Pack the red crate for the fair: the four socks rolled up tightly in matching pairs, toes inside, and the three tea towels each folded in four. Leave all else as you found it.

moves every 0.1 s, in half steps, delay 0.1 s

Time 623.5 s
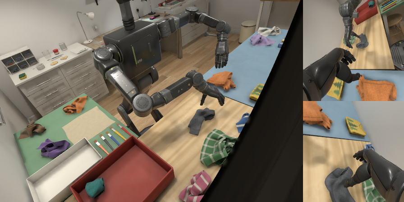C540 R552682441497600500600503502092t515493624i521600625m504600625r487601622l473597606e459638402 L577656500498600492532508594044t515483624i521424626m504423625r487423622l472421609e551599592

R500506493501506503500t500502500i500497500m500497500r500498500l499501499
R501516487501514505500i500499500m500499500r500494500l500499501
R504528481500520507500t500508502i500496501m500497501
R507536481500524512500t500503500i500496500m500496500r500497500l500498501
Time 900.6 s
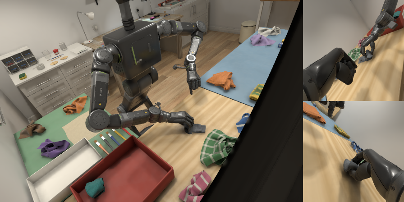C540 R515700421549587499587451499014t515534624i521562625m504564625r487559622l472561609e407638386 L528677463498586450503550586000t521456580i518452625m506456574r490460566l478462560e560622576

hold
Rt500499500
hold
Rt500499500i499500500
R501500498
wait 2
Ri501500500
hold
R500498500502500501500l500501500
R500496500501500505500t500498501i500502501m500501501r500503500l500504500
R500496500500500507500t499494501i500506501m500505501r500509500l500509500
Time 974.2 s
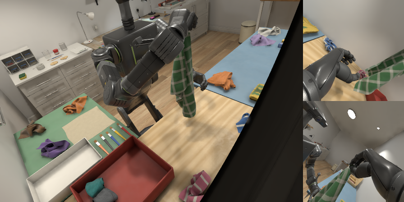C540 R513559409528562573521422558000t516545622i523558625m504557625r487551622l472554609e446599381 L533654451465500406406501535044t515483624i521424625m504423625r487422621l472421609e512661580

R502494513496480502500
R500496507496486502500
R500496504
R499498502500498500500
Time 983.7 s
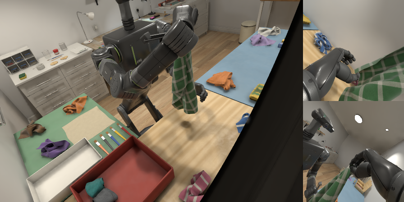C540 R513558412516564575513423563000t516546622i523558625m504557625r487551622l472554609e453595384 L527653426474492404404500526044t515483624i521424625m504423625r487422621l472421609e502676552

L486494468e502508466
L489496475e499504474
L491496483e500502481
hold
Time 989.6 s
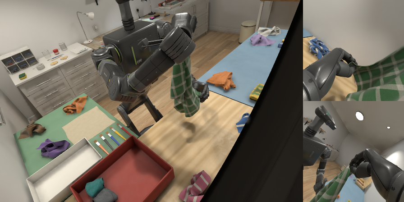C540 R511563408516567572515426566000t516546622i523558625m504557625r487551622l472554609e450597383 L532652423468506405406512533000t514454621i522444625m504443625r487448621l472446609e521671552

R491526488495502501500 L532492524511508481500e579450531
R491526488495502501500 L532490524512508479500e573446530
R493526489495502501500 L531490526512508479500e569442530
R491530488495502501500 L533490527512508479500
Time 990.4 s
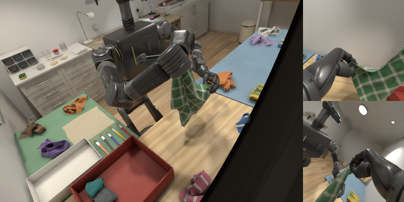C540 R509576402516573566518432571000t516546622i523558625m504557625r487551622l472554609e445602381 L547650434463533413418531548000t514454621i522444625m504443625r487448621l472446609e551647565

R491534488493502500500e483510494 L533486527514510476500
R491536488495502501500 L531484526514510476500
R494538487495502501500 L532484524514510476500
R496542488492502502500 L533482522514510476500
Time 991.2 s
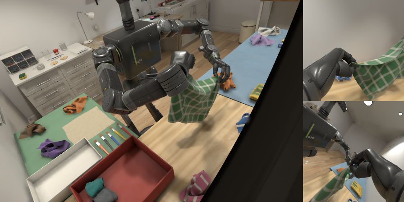C540 R507593397517579559522439576000t516546622i523558625m504557625r487551622l472554609e440609380 L561646445468563429440544566000t514454621i522444625m504443625r487448621l472446609e565614572

R499540495495502501500 L523480516513508478500
R499538495495502501500 L521478515512508479500
R499536495495502501500e489510498 L519480516512508479500e500458504
R501536494495502501500e491508499 L519480516511508478500
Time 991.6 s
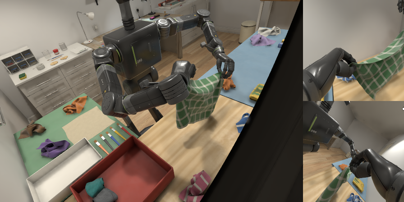C540 R508603395516582555524443578000t516546622i523558625m504557625r487551622l472554609e438613380 L567643449475574438452546574000t514454621i522444625m504443624r487448621l472446609e566601573

R500538496495502501500e493512500 L517482515512508479500
R500540496495502501500e495516501 L521478515512508479500
R501540494495502501500e496516502 L518478513512510479500e497482505
R503540495495500501500e496510502 L516478512512510479500
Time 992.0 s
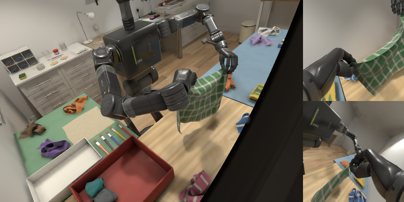C540 R508611394516584552526446580000t516546622i523558625m504557625r487551622l472554609e436615380 L572639452483582446463546581000t514454621i522444625m504443624r487448621l472446609e566594574

R504538498495500501500e495512504 L513480513512508479500
R503536499495502501500 L513478510511508481500
R504534500496502500500 L511480509511508481500
R503534499496502500500 L509480508510506483500
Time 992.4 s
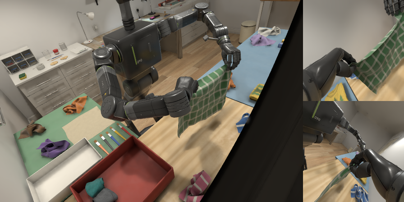C540 R510620393515586548527449582000t516546622i523558625m504557625r487551622l472554609e436618381 L576636455492588454474543587000t514454621i522444625m504443624r487448621l472446609e565592575

R503532499496502500500 L508482507509506485500
R504530500 L509480505508506486500
R504526500497500501500 L507482504508506486500
R503522502496500502500 L506486506507504488500
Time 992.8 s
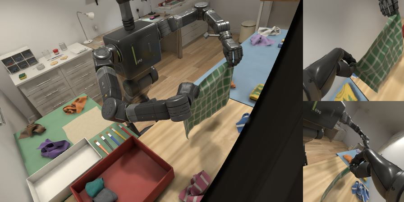C540 R511627393516588546528452583000t516546622i523558625m504557625r487551622l472554609e436621381 L579632457500592460483539590000t514454621i522444625m504443624r487448621l472446609e565591575

R500512500
R497504501
hold
hold
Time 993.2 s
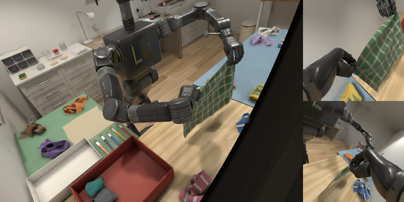C540 R512631393515588544529453584000t516546622i523558625m504557625r487551622l472554609e436622382 L581631458505593463487537592000t514454621i522444625m504443624r487448621l472446609e565591575

hold
hold
hold
R496496500 L496496500
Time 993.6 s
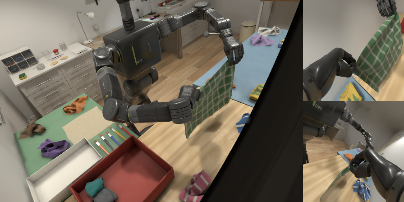C540 R512631393515588544529453584000t516546622i523558625m504557625r487551622l472554609e436622382 L580631458504593463487537592000t514454621i522444625m504443624r487448621l472446609e565591575

hold
hold
hold
hold
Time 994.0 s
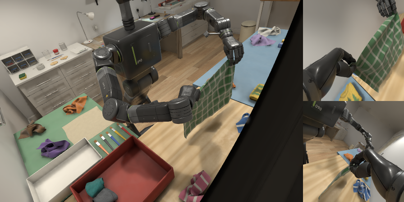C540 R512631393515588544529453584000t516546622i523558625m504557625r487551622l472554609e436622382 L580631458504593463487537592000t514454621i522444625m504443624r487448621l472446609e565591575

hold
hold
hold
hold
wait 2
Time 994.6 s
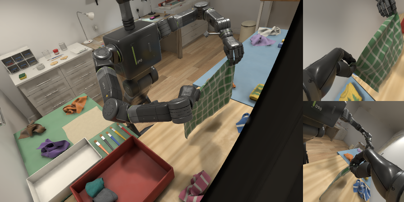C540 R512631393515588544529453584000t516546622i523558625m504557625r487551622l472554609e436622382 L580631458504593463487537592000t514454621i522444625m504443624r487448621l472446609e565591575

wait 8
R493504503 L495504501501500498500
R491512507498500499500 L491512504503500499500
R488520509 L488520509
R486524512497500501500 L485522514504500500500
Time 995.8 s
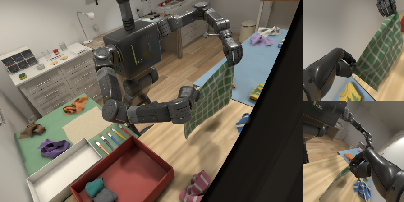C540 R511633394515589544529454584000t516546622i523558625m504557625r487551622l472554609e435623382 L580633458505593464487536592000t514454621i522444625m504443624r487448621l472446609e565591575

R484526516 L482526515504502500500
R480528518497500501500 L481528516506502501500
R479528520497500501500 L480528518506500501500
R479528520497500501500e469514500 L479528520507500500500
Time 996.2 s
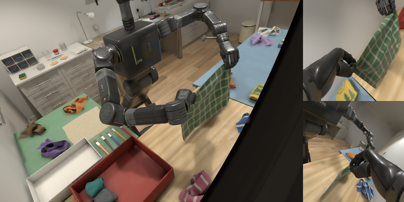C540 R508639397515590542529456585000t516546622i523558625m504557625r487551622l472554609e431627382 L576639462504595468487533594000t514454621i522444625m504443624r487448621l472446609e564593577

R478526522497500501500 L479526520507500500500
R476526521497500501500 L476524521506500501500
R477526523497500501500 L478524522506500501500
R478524522497500501500 L478524522506500501500
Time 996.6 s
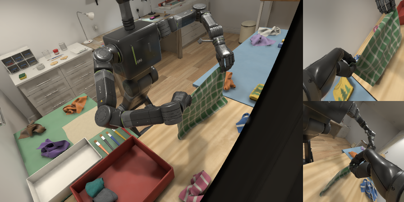C540 R504645401514591540529458586000t516546622i523558625m504557625r487551622l472554609e424631383 L572645466503596472487528595000t514454621i522444625m504443624r487448621l472446609e562594579

R478524522497500501500 L478524522506500501500
R477524523496500502500 L478524522504500500500
R477524523 L477524523504500500500
R475524522497500501500 L475522522504500500500
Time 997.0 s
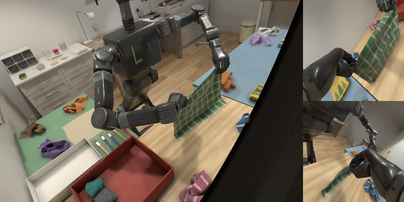C540 R499651406513592538530460587000t516546622i523558625m504557625r487551622l472554609e418634384 L568651471503597476487524596000t514454621i522444625m504443624r487448621l472446609e560596582

R475522522497500501500 L476522521504500500500
R477522523497500501500 L476522521504500500500
R477524523497500501500 L477524523504500500500
R477524523 L477524523504502500500
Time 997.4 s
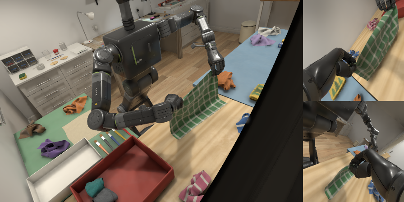C540 R495656411513593536530462587000t516546622i523558625m504557625r487551622l472554609e412637385 L563656476502598479486521597000t514454621i522444625m504443624r487448621l472446609e558598585

R478522522497500501500 L478524522504502500500
R478524522 L478522522504502500500
R478524522 L478522522504504500500
R477524523e474502505 L478524522
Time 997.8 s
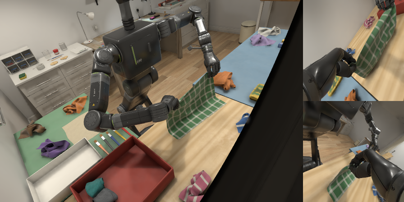C540 R490661416512593534530464588000t516546622i523558625m504557625r487551622l472554609e407639387 L558661481502598482488518598000t514454621i522444625m504443624r487448621l472446609e555599588

R477524523499500502500 L478524522503502499500
R478524522 L478524522504502500500
R478524522497500501500 L478524522
R478522522 L478524522503504502500
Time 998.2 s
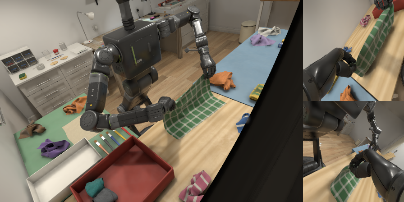C540 R485667421512594533531465588000t516546622i523558625m504556625r487551622l472554609e401640388 L554667486502599484490516598000t514454621i522444625m504443624r487448621l472446609e552600591

R479522520 L481520519
R482520517 L484518516503502499500
R486514512 L486516512
R490510508 L489510510503502499500
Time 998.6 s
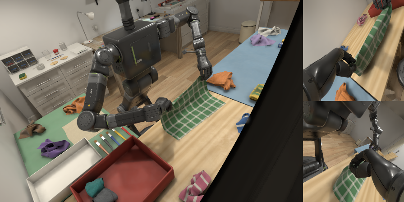C540 R482671426512594532531466589000t516546622i523558625m504556625r487551622l472554609e396641390 L550671490501599486491514599000t514454621i522444625m504443624r487448621l472446609e550600593

R493506503
hold
hold
R501498498 L499500497
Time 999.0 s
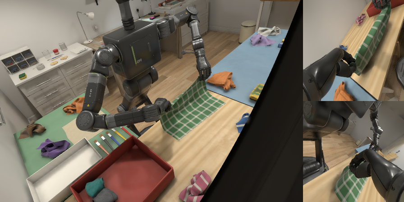C540 R480673426512594532531466589000t516546622i523558625m504556625r487551622l472554609e395642391 L549672491501599487492514599000t514454621i522444625m504443624r487448621l472446609e549600594

hold
hold
L500498500
hold
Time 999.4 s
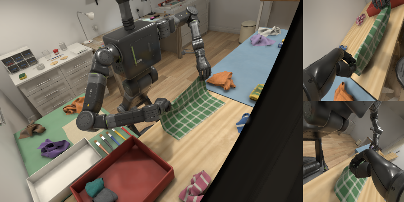C540 R481672426512594532531466589000t516546622i523558625m504556625r487551622l472554609e395642391 L549673491501599487492513599000t514454621i522444625m504443624r487448621l472446609e549600594

R501500498
hold
hold
R499500497
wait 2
R500500496 L504500493
R503502495 L510500487502500501500
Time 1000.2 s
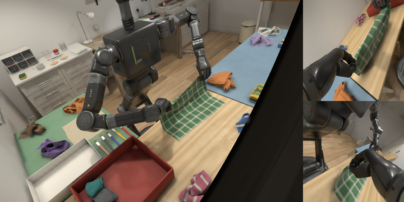C540 R481673426512594532531466589000t516546622i523558625m504556625r487551622l472554609e395642391 L549672491501599487492513599000t514454621i522444625m504443624r487448621l472446609e549600594

R505502491 L514500480
R507504488 L518500478504500500500
R508506486 L522502476
R509508485 L523502474504500500500
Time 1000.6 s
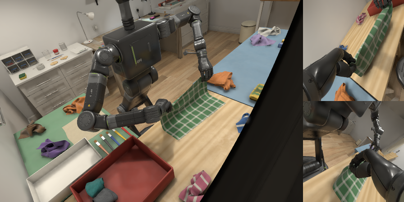C540 R482673425512594533531465589000t516546622i523558625m504556625r487551622l472554609e396642391 L552673488500599488492512599000t514454621i522444625m504443625r487448621l472446609e554599590

R509510485 L521504473504500500500
R509510485 L521504473504500500500
R510510483497498501500 L523506474504500500500
R511510481 L523506474507500500500
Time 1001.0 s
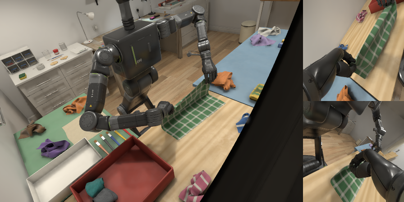C540 R484676422512594533531465589000t516546622i523558625m504556625r487551622l472554609e399643391 L556674482500600491492508599000t514454621i522444625m504443625r487448621l472446609e560598582

R513514482500496500500 L523510474507500500500
R514516480 L520512475507500500500
R514516480500498500500 L520514475507500500500m500505498
R512516479500498500500 L519514476507500500500
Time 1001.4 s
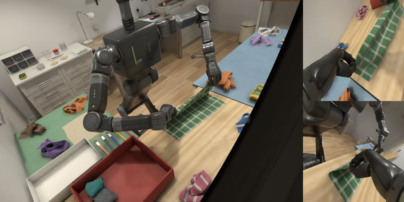C540 R487679418511594533529466589000t516546622i523558625m504556625r487551622l472554609e403644391 L561676477500600497492503600000t514454621i522444625m504443625r487448621l472446609e566597574

R512516479500496500500 L519514476507498500500
R511516481 L518516478507498500500
R510518483497498501500 L518518478509500501500
R510520483497498501500 L515518479509500501500
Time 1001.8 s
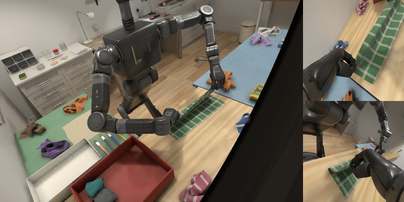C540 R490682414510594533527466590000t516546622i523558625m504556625r487551622l472554609e408645391 L565680472499600502491498600000t514454621i522444625m504444625r487448621l472446609e570597565

R510520483497498501500 L514520480509500501500
R509520485497498501500 L514522480509500501500
R511520486497496501500 L514524480510500499500
R509522485 L514524480510500499500
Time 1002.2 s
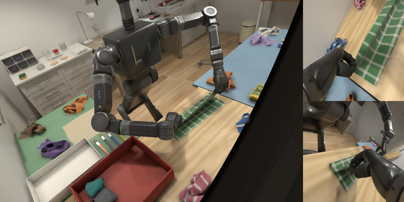C540 R493687411509594532526467591000t516546622i523558625m504556625r487551622l472554609e412646391 L569685468498600509491491599000t514454621i522444625m504444625r487448621l472446609e573597556

R509522485498498499500 L513524482511500502500
R508522486498498499500 L512524484511500502500
R510522487497496501500 L512524484510500499500
R510522487497496501500 L512524484510500499500
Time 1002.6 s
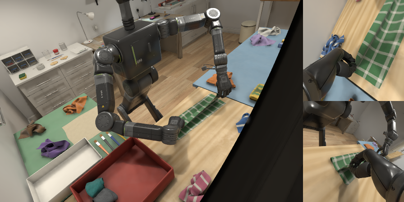C540 R495692407509595531524468592000t516546622i523558625m504556625r487551622l472554609e417647392 L572691464497599517491483598000t514453621i522444625m504444625r487448621l472446609e576598546

R509522489497496501500 L511526486512500500500
R506524490497496501500 L510528487512500500500
R502522492 L508526491509500501500
R501520494500498500500 L505522491509500501500
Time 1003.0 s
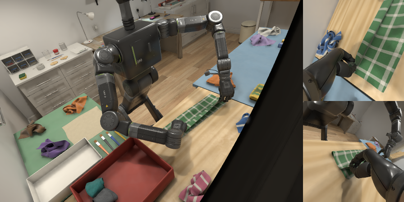C540 R498698405507595530521469593000t516546622i523558625m504556625r487551622l472554609e422647393 L574697461497597525492475596000t514453621i522444625m504444625r487448621l472446609e577600537

R500516496500498500500 L503518495507500500500
R500512496 L502512497505502499500
L501506498
hold
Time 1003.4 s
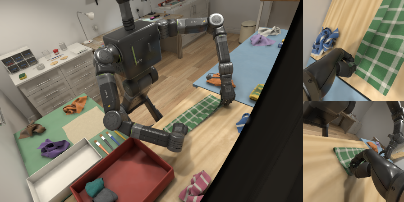C540 R498701404507595530520469593000t516546622i523558625m504556625r487551622l472554609e425648394 L576701460497595530492469595000t514453621i522444625m504444625r487448621l472446609e577602532

R497498501
hold
Lt503487495
R497498498t501510496i498489496m500497498r500503500l500502500 L498498499t503493498i499508497m500502499r500498500l500498500
R497498493t499498500i498496498m500500499r500506500l500505500 L499498497t502504501i499502499m500499500r500495500l500495500
R495498492497500501500t499485503i498505500m500507501r500511500l500509500 L500498496t501516503i499493500m500493501r501492500l500491500
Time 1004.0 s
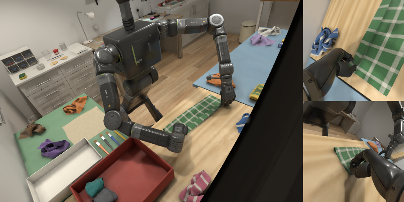C540 R498702404507595530520469593000t516546622i523558625m504556625r487552622l472554609e425648394 L576702459497595531492469595000t514453621i522444626m504443625r487448621l472446609e576603531

R497498493t499488503i499501500m500503501r500506500l500506500 L503496495497500501500t501512503i499497500m500498501r500494500l500494500
R497496493496500500500t499484502i500507501m500508501r500509500l500509500 L506494494493500500500t500516503i499491500m500494501r500491500l500492500
R497496493495500501500t499491501i500502500m500502500r500502500l500504500 L509494493491500499500t500505501i500497500m500499500r500496500l501497500
R496496491495500501500t500485501i500507500m500507500r500507500l500508500 L511492493489500498500t500508500i500493500m500493500r500492500l501492500
